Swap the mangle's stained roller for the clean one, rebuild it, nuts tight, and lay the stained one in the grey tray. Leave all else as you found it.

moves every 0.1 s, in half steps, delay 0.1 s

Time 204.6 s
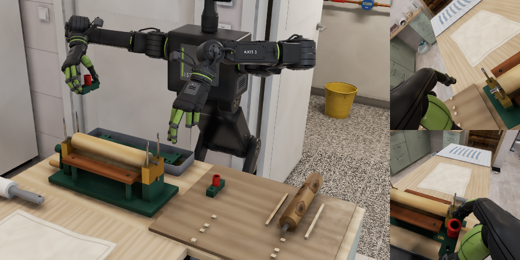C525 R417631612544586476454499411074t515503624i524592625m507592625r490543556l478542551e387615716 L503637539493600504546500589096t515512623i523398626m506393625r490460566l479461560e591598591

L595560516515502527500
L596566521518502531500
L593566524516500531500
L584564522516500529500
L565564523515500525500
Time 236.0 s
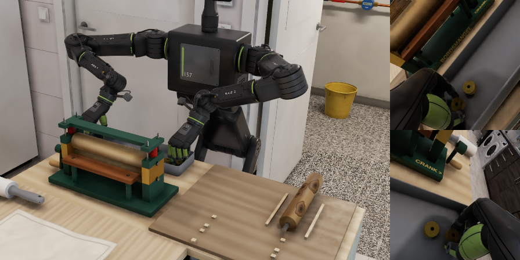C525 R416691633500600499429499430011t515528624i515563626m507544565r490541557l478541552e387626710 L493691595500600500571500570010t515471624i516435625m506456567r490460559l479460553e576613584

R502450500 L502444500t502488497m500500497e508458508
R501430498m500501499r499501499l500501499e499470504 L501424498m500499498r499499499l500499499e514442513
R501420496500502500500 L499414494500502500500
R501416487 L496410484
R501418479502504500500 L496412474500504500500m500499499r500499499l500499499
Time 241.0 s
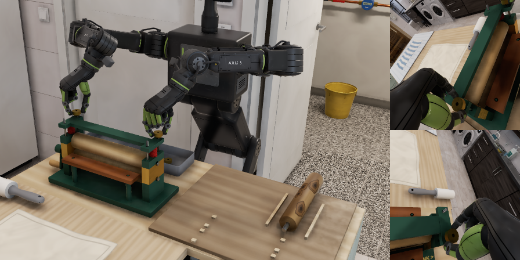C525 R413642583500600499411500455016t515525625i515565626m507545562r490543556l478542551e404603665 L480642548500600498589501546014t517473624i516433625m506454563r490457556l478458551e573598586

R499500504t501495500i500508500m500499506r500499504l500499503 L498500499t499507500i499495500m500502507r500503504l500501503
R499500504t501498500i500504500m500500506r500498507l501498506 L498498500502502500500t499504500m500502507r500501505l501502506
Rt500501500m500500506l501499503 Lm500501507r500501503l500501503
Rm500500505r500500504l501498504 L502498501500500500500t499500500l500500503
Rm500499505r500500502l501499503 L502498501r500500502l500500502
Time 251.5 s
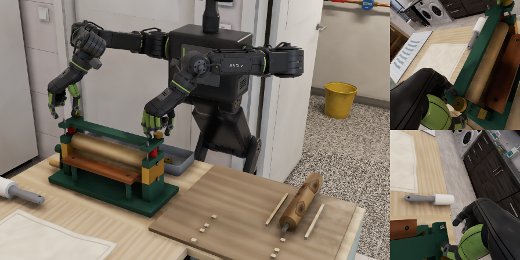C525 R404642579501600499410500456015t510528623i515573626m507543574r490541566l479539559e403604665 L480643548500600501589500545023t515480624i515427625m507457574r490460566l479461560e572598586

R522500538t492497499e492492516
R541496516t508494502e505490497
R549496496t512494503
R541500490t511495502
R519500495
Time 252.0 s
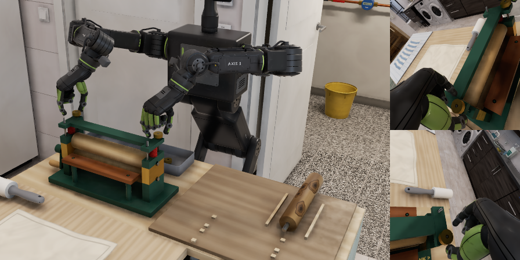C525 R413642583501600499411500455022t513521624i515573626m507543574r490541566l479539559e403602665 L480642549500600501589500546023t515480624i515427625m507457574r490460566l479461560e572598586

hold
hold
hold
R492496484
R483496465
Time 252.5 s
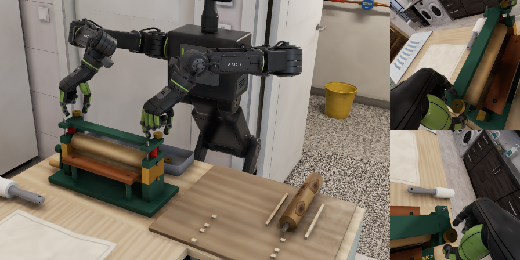C525 R412642582501600499411500455023t515520624i515573626m507543574r490541566l479539559e404603664 L480642549500600500589500545023t515480624i515427625m507457574r490460566l479461560e572598586

R477498467
R468500479
R461500499t501507500
R462498520t499509500
R474498535t495509499
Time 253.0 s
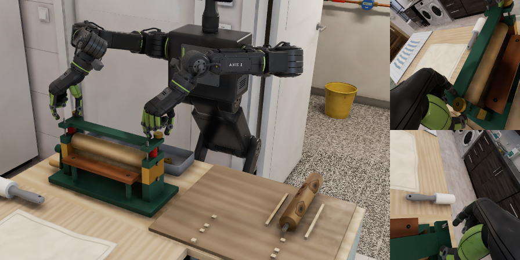C525 R406642577501600499411501455027t524517625i515573626m507543574r490541566l479539559e405604663 L480642548500600501589500546023t515480624i515427625m507457574r490460566l479461560e572598586

R490500544t490508499
R511500543e485494524
R531498532t488494501
R546498511t492490501
R550500496t495488501
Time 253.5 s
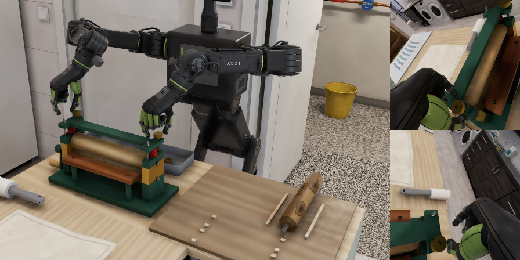C525 R409642585501600499410500456017t510527623i515573626m507543574r490541566l479539559e402603667 L479642549500600500589500545023t515480624i515427625m507457574r490460566l479461560e572598586

R535500493t500491501
Rt503495501
Rt505499501 L499498502
Rt505502500
hold
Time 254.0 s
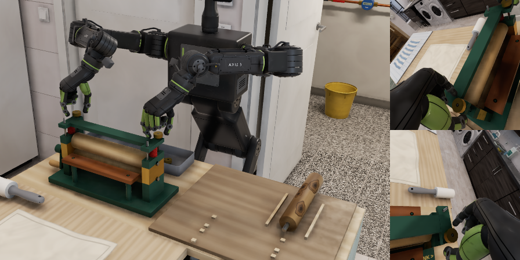C525 R413642583501600499411500455025t513519625i515573626m507543574r490541566l479539559e403602665 L480642549500600501589500546023t515480624i515427625m507457574r490460566l479461560e572598586

hold
R502498500
hold
hold
hold
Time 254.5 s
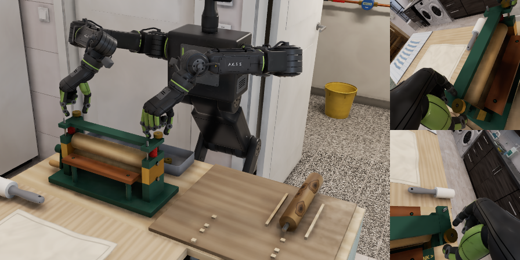C525 R413642583501600499411500455023t515520624i515573626m507543574r490541566l479539559e404602665 L480642549500600501589500546023t515480624i515427625m507457574r490460566l479461560e572598586

R494498483
R483498465
R475500467
R468498479
R463498499t500506500
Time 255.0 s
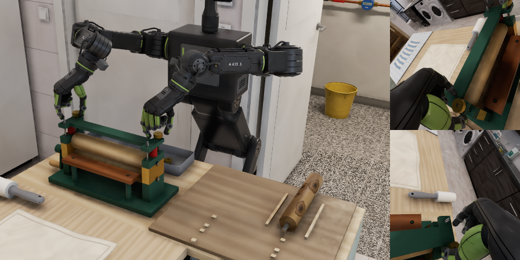C525 R409642576501600500411501455028t517515625i515573626m507543574r490541566l479539559e406603661 L480642548500600501589500546023t515480624i515427625m507457574r490460566l479461560e572598586

R463498517t498507500
R476500535t496507499
R492500543t491505499
R512500540t489499500e487494522
R532500529t490493501
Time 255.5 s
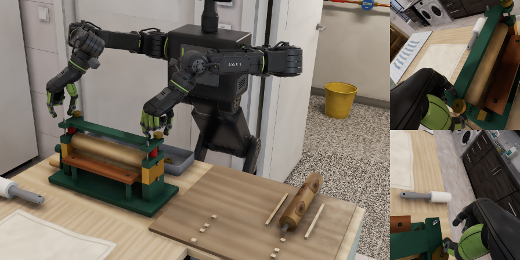C525 R405642583501600499410500456013t516531623i515573626m507543574r490541566l479539559e402603667 L479642549500600501589500545023t515480624i515427625m507457574r490460566l479461560e572598586

R548500511t494490501
R550500496t498488501
R537500493t502489501
Rt504495501
Rt505500501
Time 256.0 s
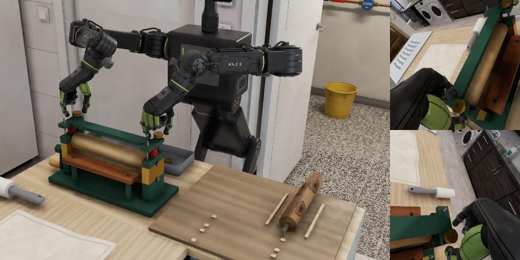C525 R414643583501600499411500455026t511518624i515573626m507543574r490541566l479539559e404603665 L480642548500600501589500546023t515480624i515427625m507457574r490460566l479461560e572598586

hold
R499496504t503502500
hold
R498498492 L498498492
R489498474 L491498473
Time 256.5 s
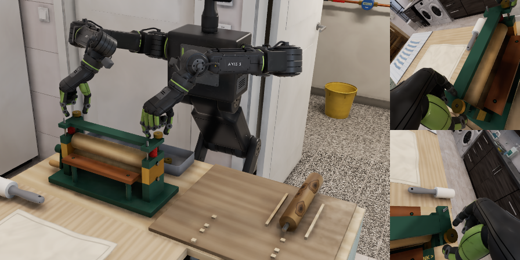C525 R413642582501600499411500455024t515520624i515573626m507543574r490541566l479539559e404603664 L479642548500600500589500546023t515480624i515427625m507457574r490460566l479461560e571599586

R479498466 L479498466
R468498473t500501500 L468500471e450502498
R463498491t499503500 L460498489
R459500510t498505500 L457496511t502494500
R466498529t497504500 L463496532t504493500
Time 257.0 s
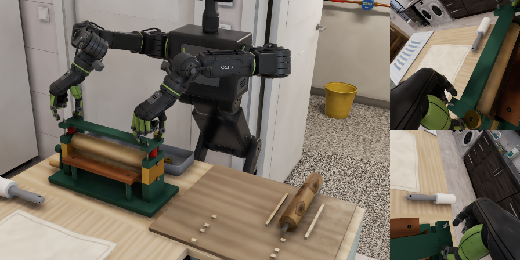C525 R406642576501600499411501455025t520518625i515573626m507543574r490541566l479539559e405604662 L472642541500600501589500545025t510483624i515427625m507457574r490460566l479461560e561599586

R477498547t493505499 L477496549t506494500
R485498549 L492496549t507498500
R489498538 L499496531t506502501
Rt483496500 Lt501503500
R501500504t495496500 Lt499503500
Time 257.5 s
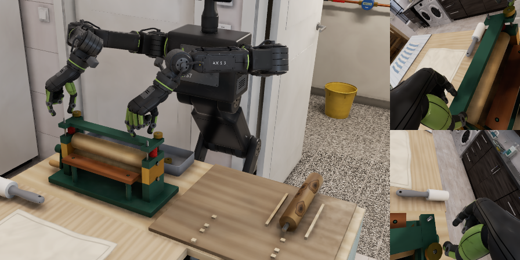C525 R402642584501600499410500456020t513524624i515573626m507543574r490541566l479539559e401604669 L469642550500600500589500545020t517477624i515427625m507457574r490460566l479461560e562597586

Rt501497501 Lt498503500
hold
R504498499 Lt499501500
R504496501 L504498501
R504496499 L504498499
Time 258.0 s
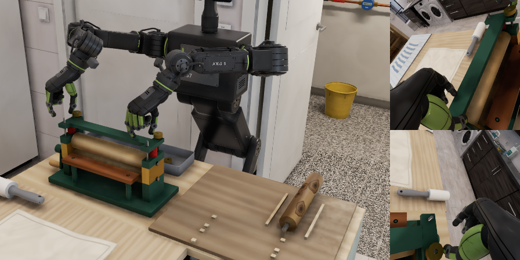C525 R403643583501600499411500455023t514521625i515573626m507543574r490541566l479539559e401604668 L469642549500600501589500545023t516480624i515427625m507457574r490460566l479461560e562598586

R504498499t501500500 L504500499
hold
L502498501
hold
R507498504t501499500e502494500 L507496504
R525498510e503492497 L525498510
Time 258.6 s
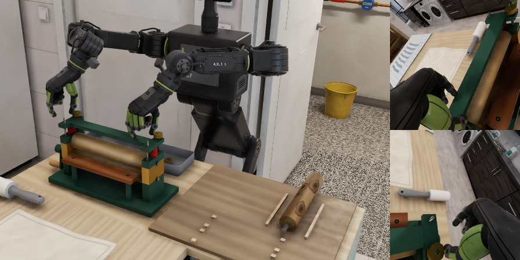C525 R403643583501600499411500455022t514522625i515573626m507543574r490541566l479539559e401604668 L470642548500600501589500545023t515480624i515427625m507457574r490460566l479461560e562598586

R544496512e506496492 L542498510
R556496500t502495500e516494480 L549498496
R552496487t503495500 L542498477t498502500
R533496485t505497500 L524500463t496502500
Rt501500500 L502500460t494500500
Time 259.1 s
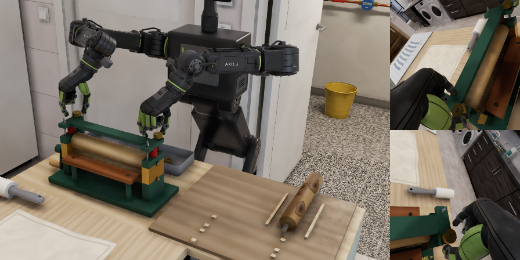C525 R414642583500600499411500455024t516519624i515573626m507543574r490541566l479539559e404602664 L479642546500600500589500546024t516481624i515427625m507457574r490460566l479461560e570599586

L474500471
Rt499501500 L462496487t499499500
Rt499501500 L460496506t501499500
R501496506 L468496522e472492503
L481498540t504500500e491486504
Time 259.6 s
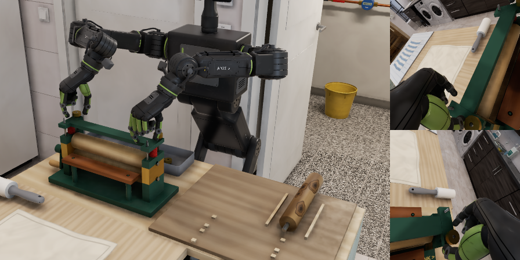C525 R414643582501600499411500455023t515520624i515573626m507543574r490541566l479539559e404602664 L471643542500600501589500545021t511478624i515427625m507457574r490460566l479461560e560600586

L493498545t505502501
L499500531t506504501
Lt503504501
Lt500501500
Lt498500500
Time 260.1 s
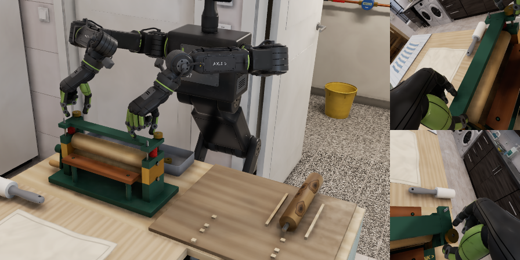C525 R414642583501600499411500455023t515520624i515573626m507543574r490541566l479539559e404602664 L469643548500600500589500545023t517480625i515427625m507457574r490460566l479461560e562598586

hold
hold
R501498506 L501496506
R498498507 L500496508
L500496506
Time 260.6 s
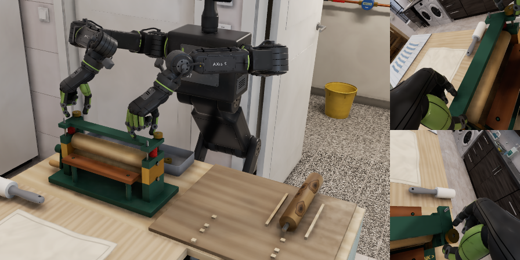C525 R413643583501600499411500455023t515520624i515573626m507543574r490541566l479539559e404602665 L469643549500600501589500545023t515480625i515427625m507457574r490460566l479461560e562598586

hold
hold
R503498503 L505498503
L521498509
L540498513
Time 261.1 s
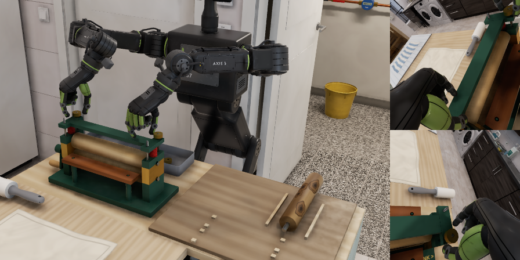C525 R413643583501600499411500455023t515520624i515573626m507543574r490541566l479539559e404602665 L471643549500600501589500545022t515479625i515427625m507457574r490460566l479461560e563597586

L546496501
R502496501 L539496482
L521498468
L503500462
L480500470t498498499
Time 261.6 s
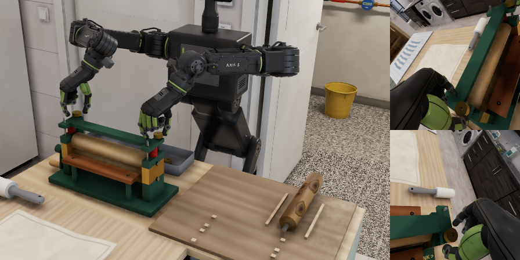C525 R414642583501600499411500455023t515520624i515573626m507543574r490541566l479539559e404602665 L478642544500600501589500546027t516484625i515427625m507457574r490460566l479461560e568599586

L465498482t498495499
L459496502t500495499e455496501
L460496520t502494500e466492504
L473496540t504496500e486490503
L487498548t506498500e503490503
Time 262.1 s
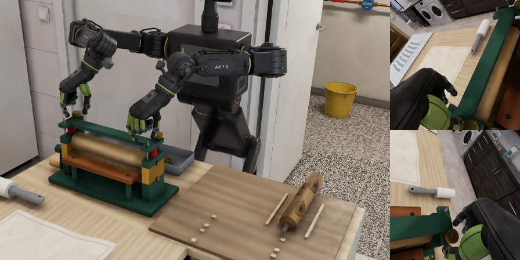C525 R413643583501600499411500455023t515520624i515573626m507543574r490541566l479539559e404602665 L469642545500600501589500545019t512476624i515427625m507457574r490460566l479461560e560598586

L500498533t505501500
Lt502502500
L502498501t500503501
Lt499502501
L503498503
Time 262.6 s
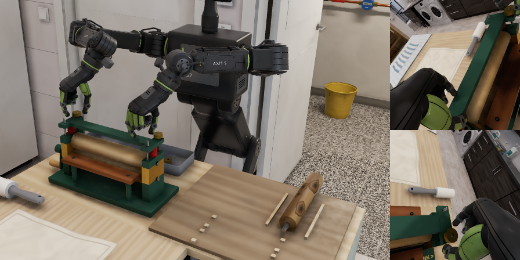C525 R413643583501600499411500455023t515520624i515573626m507543574r490541566l479539559e404602665 L469642549500600501589500546022t516479624i515427625m507457574r490460566l479461560e562597586

L521498511
L541496515
L550496504
L549498490t499501500
L531500490
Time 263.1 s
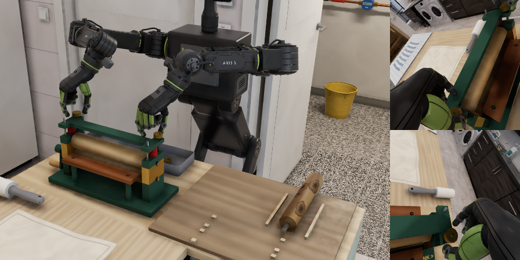C525 R413642583501600499411500455023t515520624i515573626m507543574r490541566l479539559e404602665 L479642549499600500589500546022t516479625i515427625m507457574r490460566l479461560e571598586

L510500498
hold
hold
hold
hold
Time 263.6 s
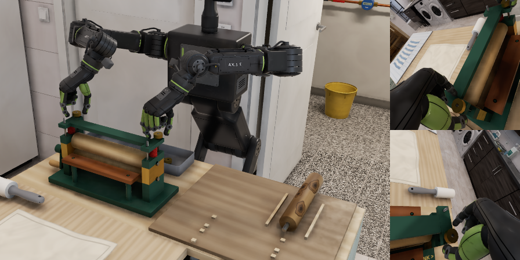C525 R413643583501600499411500455023t515520624i515573626m507543574r490541566l479539559e404602665 L480642549500600501589500545023t515480625i515427625m507457574r490460566l479461560e572598586

R500498502494490491500 L502498501504490507500
R499498504488478484500 L504498501508478515500
R496498507487472481500 L505498503508472516500e519496503
R495498505484470479500 L503496503509472518500
R497500505484470479500 L505498503511472518500
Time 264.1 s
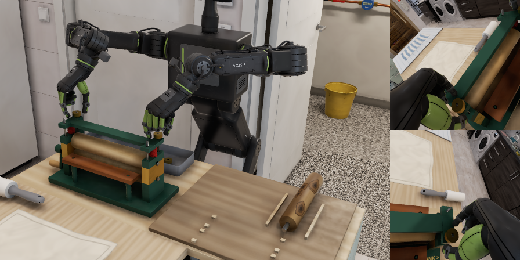C525 R413643583515598491421507439023t515520624i515573626m507543574r490541566l479539559e397607674 L480642549487599505579507561023t515480625i515427625m507457574r490460566l479461560e577598587

R499500502484472479500 L506500500511470518500
R497500503486472479500 L506500500509470518500
R497500503486470479500 L507500502509472518500
R497500503484470479500 L505500503511472518500e516496504
R499502502484472479500 L505500503511470518500
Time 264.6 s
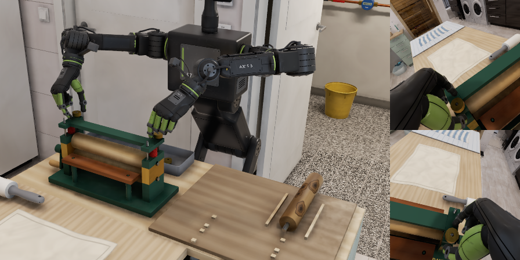C525 R413643583537592486443510418023t515520624i515573626m507543574r490541566l479539559e392614684 L480643549468595509558512581023t515480625i515427625m507457574r490460566l479461560e583598588

R499502502484472479500 L504498501511470518500
R499502502486470479500 L507500502511470518500
R499502502486470479500i500500499 L507500502511470518500
R500502500484470479500 L507500502509470518500
R500502500484470479500 L505500503509472518500
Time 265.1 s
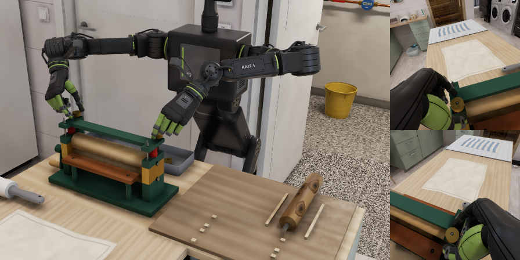C525 R413643584558581487469506405023t515520624i515573625m507543574r490541566l479539559e390623687 L481643549451587505531511595023t515480625i515427625m507457574r490460566l479461560e586599589

R500500502485472481500 L505500503511472520500
R500500502487474483500 L505502503511470520500e504508499
R500500502490478484500 L505500505511470518500
R500500502494488491500i500500501 L505498505511470518500
L505500503509472518500
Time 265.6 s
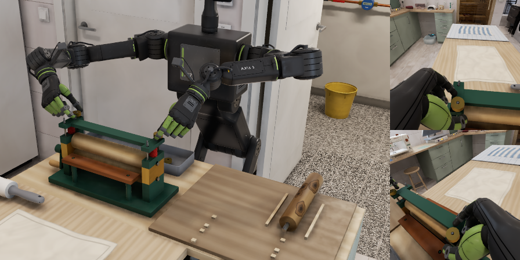C525 R413643584571570492490499401023t515520624i515573625m507543574r490541566l479539559e391629684 L481643549436577498502505600023t515480625i515427625m507457574r490460566l479461560e588601589

L503502505508476516500
R502496501500500500500 L503500505507480513500
L502498501504488507500
hold
hold
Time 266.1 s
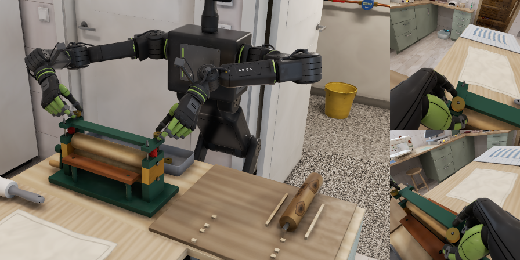C525 R413643584571570492490499400023t515520624i515573626m507543574r490541566l479539559e391630684 L481643549429570491487500599023t515480625i515427625m507457574r490460566l479461560e587604588

hold
R500500502t500504500i500494500 L500502502t500494500i500505500
R500500502500502502500 L500504500500498500500
Rt500504500i500494499 Lt500494500
Rt500504500i500493499 Lt500495500i500505500
Rt500504500i500494500 Lt500495500
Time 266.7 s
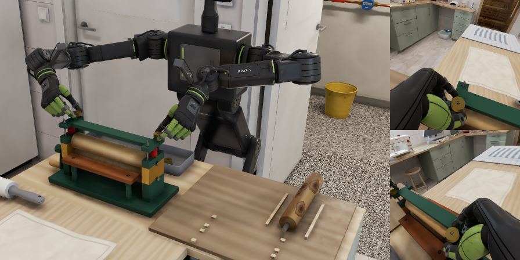C525 R413644584571570492489499401016t515524624i515567625m507543574r490541566l479539559e391629684 L481644549430570490486500599015t515474625i515431625m507457574r490460566l479461560e587604588

Rt500504500i500501500 Lt500495500i500505500
Rt500504500 Lt500500499i500505500
Rt500507498i501490497 Lt501492498i501507498
Rt502523492i504474491m500500497r500500497l500501498 Lt502476491i503523491m500500498r500500497l500499498
Rt504536484i507461482l501500497 Lt504463484i506535483m500500497l501500497
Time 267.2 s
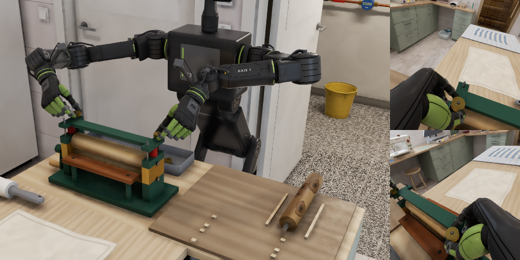C525 R413644584571570492489499401011t515528624i515565625m507543574r490541566l479539559e391629684 L481644549430570490486500599009t515471624i515435625m507457574r490460566l479461560e587604588

Rt505540481i508460479m500500497r500500497 Lt503470488i505527488m500500497l501499497
Rm500500497r500500497l501501497 Lt502477492i504520493m500500497r500500497l501499497
Rm500500497r500500497l501501498 Lt501480493i503517494m500500497
Rm500500497l500500498 Lt502476491i504522492m500500497r500500497l500500498
R495496503500502500500t504538481m500500497r500500497l500500498 L502498501500504500500m500500497r500500497l500500498
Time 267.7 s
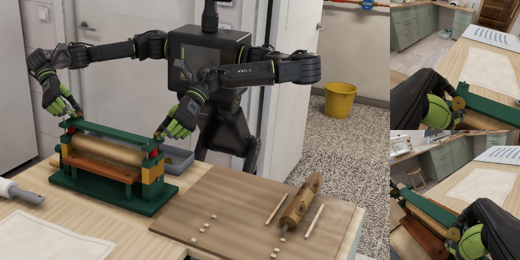C525 R413644584571570492490499401008t516530624i516563625m507544569r490541561l479540555e391630684 L481644549430570490486500599009t516470624i516436625m507457569r490460561l479460555e587604588

R493496506500516502500e492490518 L502498500500516498500t501481494i502518494m500500497l500500498
R490496509500530502500m500500497r500501497l500501498e486484543 L501500498500530498500m500500497r500499497l500499498
R488496509500538500500e487488547 L501500498500536500500t501476492i503522492m500500497l500499498e520498507
R488498509500540500500i508461478m500500497r500501498l500501498e489488546 L501500498500538500500t501471489i505526490r499499498l500499498
R488498509500540500500 L501500498502538500500t501467486i506529487m500499498r499499498
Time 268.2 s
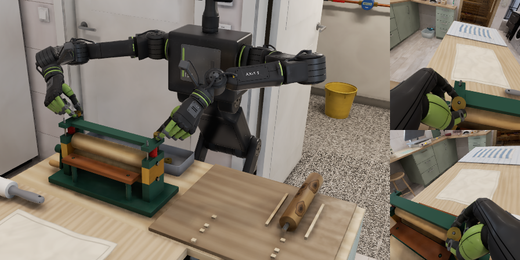C525 R414644584567570476466500406007t515531623i516563625m507544565r490541557l479541552e389627693 L481644548430571508511500599009t517470625i517436625m507457565r490459558l479459552e591604589

R488498511498538500500 L500498498500534500500t501464483i505533484l500499499
R486496512498524500500t506536482m500501499r500501499l500501499 L498494499498522500500t500461480i503537480r500499499
Lt501459479i507537480m500499499r500499499
Lt501458478
R485496508500504502500
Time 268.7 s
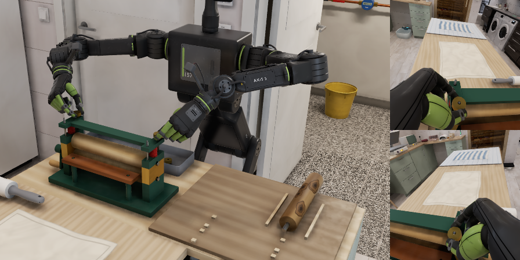C525 R414644584562570465452499412007t514532623i516563625m507545563r490542556l478542551e388625697 L481644548432571519528500596009t518471625i516437624m507455563r490458556l478458551e592604589

hold
hold
R484498512500516500500 L500498502500512500500
R485498516500528500500 L498496500500526500500
R486498518500532500500 L498496500500530500500
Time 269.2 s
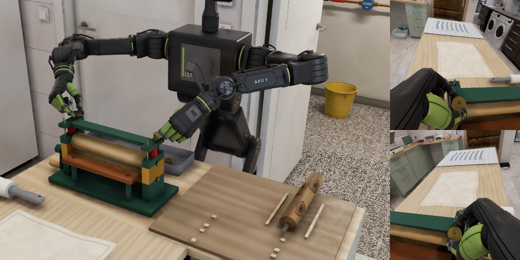C525 R414644584559570460445499417007t514533623i516564625m507545563r490542556l478542551e387624699 L481644548434571525536500593009t518470625i515437624m507455563r490457556l478458551e592605589

R486498518500534500500t508534483r499501500 L496496501500530500500
R486498518502534501500 L496496501500532498500t499458479r500499500
R486498518502532501500 L496494501500530500500
R485496516500522500500t506533483i507458477 L499494502500520500500
hold
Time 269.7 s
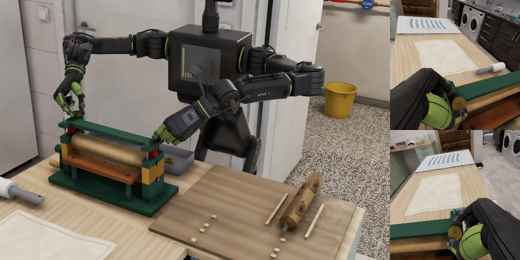C525 R415644584549570448427500432006t513534622i517565626m507545563r490543556l478542551e387623700 L481644547442571540557501582010t520471625i515438624m507455563r490457556l478458551e589613587

Lt497457478
hold
R483498516500506502500 L499494504502504500500
R486500518500516502500 L499494504500518500500
R488500519502526501500 L497492503498530500500
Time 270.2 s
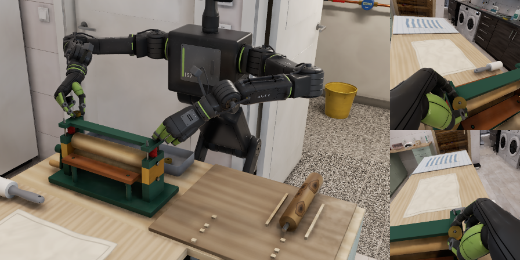C525 R415644584547570446425499434005t512535622i517566626m507545563r490543556l478542551e387624700 L482644547444571542561501580009t517471625i515437624m507455563r490457556l478458551e588614586

R488500519502530501500 L495492505500524502500
R488500519502528500500
R486500518500520500500 Lt506464481
hold
hold
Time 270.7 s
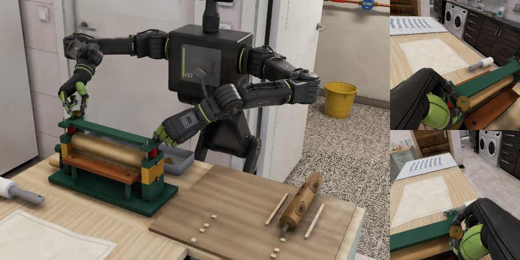C525 R415643584538570440415500447005t510536621i517567626m507545563r490543556l478542551e388624698 L482644546448571548568500573002t510465623i516441623m507455562r490457556l478458551e586617585

Lt508465481i507532482
hold
hold
hold
L492494516500504500500t510474486i507532482
